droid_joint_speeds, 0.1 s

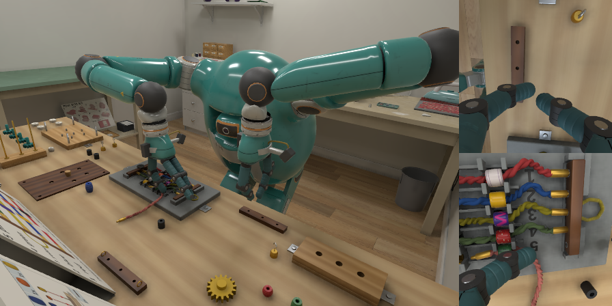R joints 118 46 -78 110 94 -78 0, 438 15 35, 0 14 -99, 0 99 14, 84, tips 0 -8 143, 12 82 143, -12 104 128. L joints 149 90 -114 131 -69 77 62, 381 243 93, -7 0 -100, 100 0 -7, 48, tips 0 9 145, 12 -9 146, -12 -103 128. Torso joints 357. Base. Camera 851 517 434, -73 -54 -42, -60 80 4

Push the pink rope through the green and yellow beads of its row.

[0.00, 0.26, 0.10, 0.12, 0.11, -0.08, -0.12, 0.33, 0.000, 0.000, 0.000, 0.000, 0.000, 0.000, 0.000, 0.000, 0.000, 0.00, -0.01, 0.00, 0.00, 0.00, 0.00, 0.01, 0.62, 0.000, 0.000, 0.000, 0.000, 0.000, 0.000, 0.000, 0.000, 0.000, 0.000, 0.000, 0.000, 0.00]
